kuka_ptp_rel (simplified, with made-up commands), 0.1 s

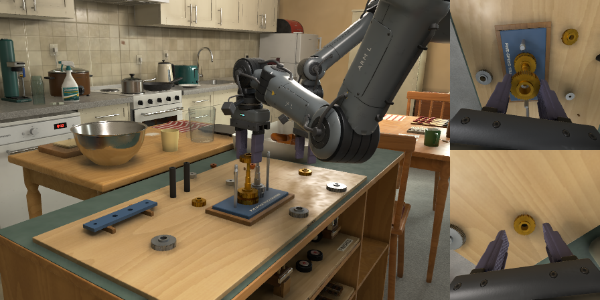R joints 82 46 -123 86 -50 -4 -108, 467 -340 70, 1 0 -100, 86 -51 1, 58. L joints 18 -4 -35 91 24 -109 -93, 466 24 154, 0 0 -100, 97 -26 0, 44. Torso joints 769. Base. Camera -54 890 425, 55 -80 -25, -82 -57 1

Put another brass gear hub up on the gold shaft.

R: PTP_REL {A1 -0.38, A2 -0.28, A3 -0.02, A4 -0.47, A5 0.32, A6 0.02, A7 -0.10}
L: PTP_REL {A1 -0.65, A2 -0.51, A3 0.57, A4 -1.87, A5 -0.25, A6 2.28, A7 -0.35}
L: GRIP(33.4)
